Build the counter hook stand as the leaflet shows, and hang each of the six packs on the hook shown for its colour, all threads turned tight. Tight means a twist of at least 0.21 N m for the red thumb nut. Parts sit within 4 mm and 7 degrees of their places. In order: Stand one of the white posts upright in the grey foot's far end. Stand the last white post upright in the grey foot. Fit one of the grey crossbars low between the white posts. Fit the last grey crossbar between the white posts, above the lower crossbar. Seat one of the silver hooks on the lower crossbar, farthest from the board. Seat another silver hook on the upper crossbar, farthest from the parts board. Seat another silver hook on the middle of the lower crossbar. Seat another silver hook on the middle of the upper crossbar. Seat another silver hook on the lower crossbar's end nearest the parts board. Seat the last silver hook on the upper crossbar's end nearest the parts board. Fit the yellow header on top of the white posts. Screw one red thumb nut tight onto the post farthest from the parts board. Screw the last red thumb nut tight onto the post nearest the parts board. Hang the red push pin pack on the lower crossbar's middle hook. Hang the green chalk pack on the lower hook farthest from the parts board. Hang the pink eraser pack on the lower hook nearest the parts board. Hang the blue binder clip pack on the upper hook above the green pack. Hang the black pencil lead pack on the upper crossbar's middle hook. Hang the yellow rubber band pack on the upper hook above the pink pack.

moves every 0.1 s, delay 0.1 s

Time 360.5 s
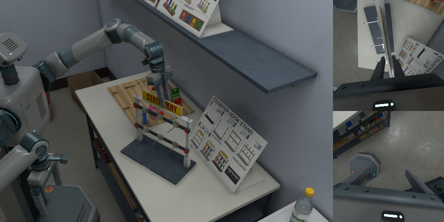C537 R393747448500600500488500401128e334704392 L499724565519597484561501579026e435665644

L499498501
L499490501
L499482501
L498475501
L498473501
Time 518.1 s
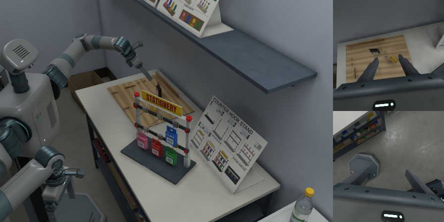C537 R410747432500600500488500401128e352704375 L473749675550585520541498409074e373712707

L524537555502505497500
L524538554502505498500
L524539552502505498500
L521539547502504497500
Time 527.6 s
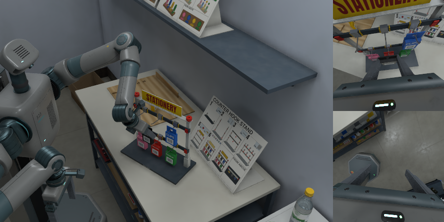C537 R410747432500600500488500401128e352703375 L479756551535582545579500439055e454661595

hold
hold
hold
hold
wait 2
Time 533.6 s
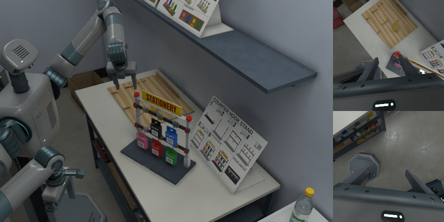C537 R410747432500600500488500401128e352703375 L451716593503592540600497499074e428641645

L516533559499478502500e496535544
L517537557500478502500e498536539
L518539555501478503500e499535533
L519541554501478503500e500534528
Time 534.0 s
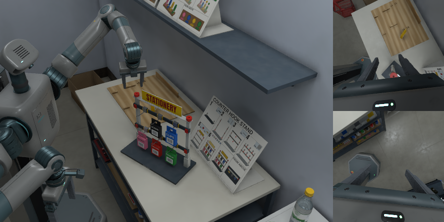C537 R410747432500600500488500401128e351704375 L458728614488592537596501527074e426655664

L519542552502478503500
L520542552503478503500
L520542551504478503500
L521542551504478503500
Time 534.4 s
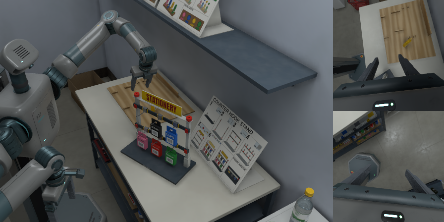C537 R410747432500600500488500401128e351704375 L463741629476591534587504548074e426664670

L521543551505479503500e508526507
L521543551506479503500
L520542551507479503500
L520542551507479503500
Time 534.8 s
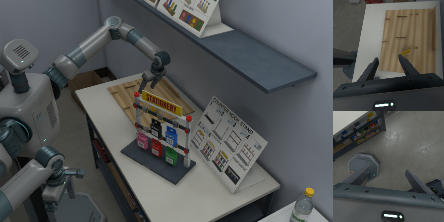C537 R410747432500600500488500401128e351704375 L470755646464588532572505569074e428673674

L519542550507480503500e517536498
L517540546507484503500e517538497
L514537540506487502500e516533495
L510531529
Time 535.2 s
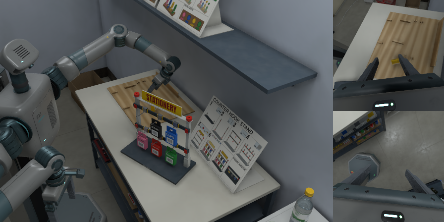C537 R410747432500600500488500401128e351704375 L477769662453583528555503584074e433684674

L507524518503496500500
L504514509
hold
hold
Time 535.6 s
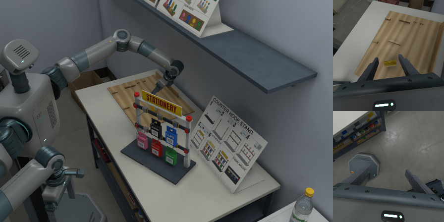C537 R410747432500600500488500401128e351704375 L479776668450582528550500587074e436690673

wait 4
L499499499
hold
hold
L499506499
L499513500
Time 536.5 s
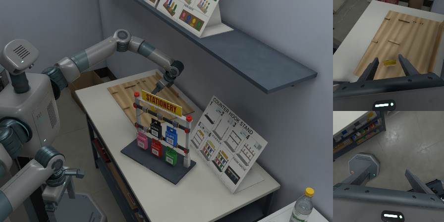C537 R410747432500600500488500401128e351704375 L479777668451582529550500586074e436691672

L500522500
L500527500500500499500e504521500
L499531500e505525500
L499532500e505524499
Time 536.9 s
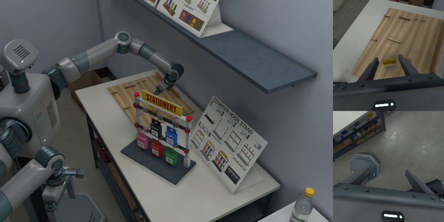C537 R410747432500600500488500401128e351704375 L479783668451582529550500586074e438694672

L499529500e506518496
L499524500
L499515500
L499507500
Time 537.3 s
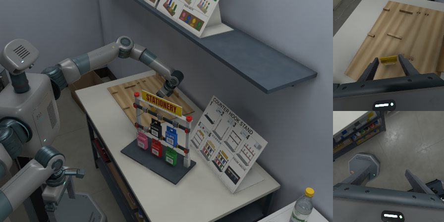C537 R410747432500600500488500401128e351704375 L479794668451582529550500586074e439701671

hold
L499500500500500500497
hold
L499499500500500500497
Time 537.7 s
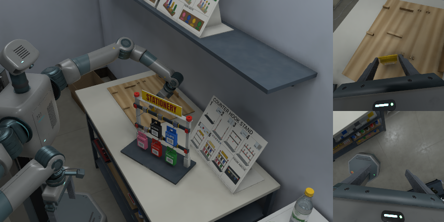C537 R410747432500600500488500401128e351704375 L479795668451582529550500586071e439702671

L499499500500500500497
L499499500500500500497
L499499500500500500497
L499499500500500500497
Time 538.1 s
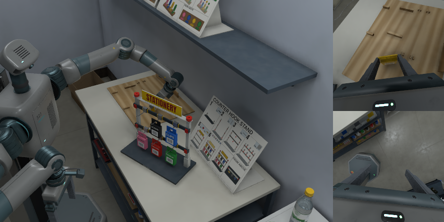C537 R410747432500600500488500401128e352704375 L479795668451582529550500586065e439702671

L499499500500500500497
L499499500500500500497
L499499500500500500497
L499499500500500499497
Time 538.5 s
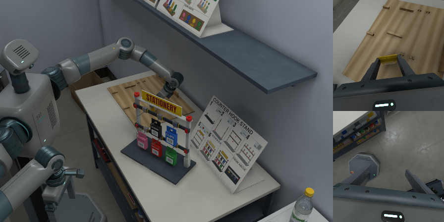C537 R410747432500600500488500401128e352704375 L479795668451582529550500586061e439702671

L499499500500500499497
L499499500500500500497
L499499500500500500497
hold
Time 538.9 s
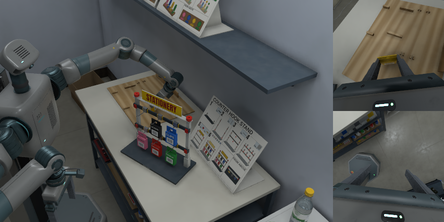C537 R410747432500600500488500401128e351704375 L479795668451582529550500586055e439702671

hold
L499498501
L499490501
L498478500499500500500
L494462499498503499500
L488448498497507498500
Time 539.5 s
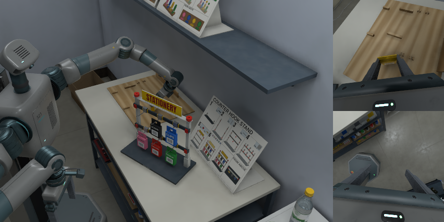C537 R410747432500600500488500401128e352704375 L479792668451582529550500586055e438700672

L479441494495513497500
L470439490494518496500e462469529
L463442483493521496500
L460446477493523496500
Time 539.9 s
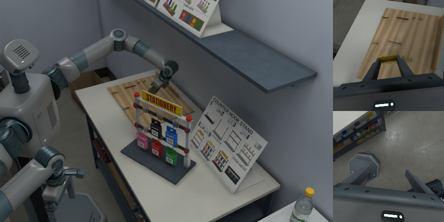C537 R410747432500600500488500401128e351704375 L472772665460586531563502578055e425689683

L458452470494524497500
L458456464495524497500
L459461458495524497500
L461465452496524497500e492481499
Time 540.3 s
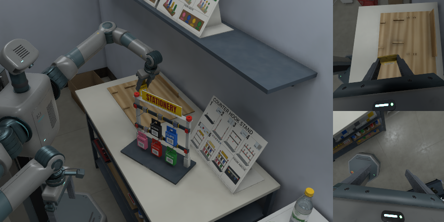C537 R410747432500600500488500401128e351703375 L461758657472590534580503560055e416685688

L463470446497524498500e502475491
L466474442498525498500
L470479438499525498500
L474483434500525498500
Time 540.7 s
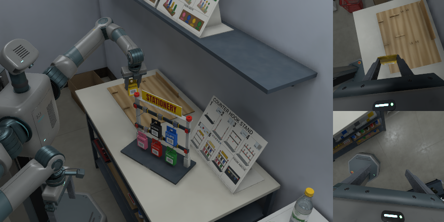C537 R410747432500600500488500401128e352704375 L449748640486592537594500535055e414678687

L478488432501525499500e538462451
L482493429501524499500e543461440
L487497428502524499500e545462431
L491500427502524499500e546467421
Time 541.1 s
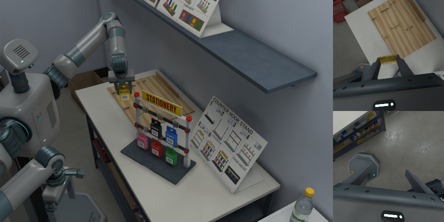C537 R410747432500600500488500401128e352704375 L442743618500591540600497507055e425666673

L496504426503525499500e545474413
L500508426504525499500e543482407
L506513427506525499500e541491406
L512516428506524499500e535500406
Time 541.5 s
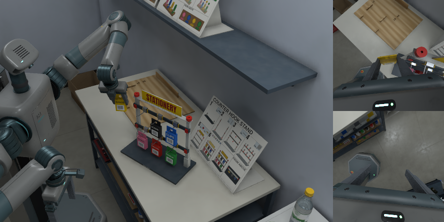C537 R410747432500600500488500401128e352703375 L441743595514589543598495479055e440656646

L520521432507524499500e531509411
L528524438507523499500e525516421
L536526453507521499500
L541526469506518499500
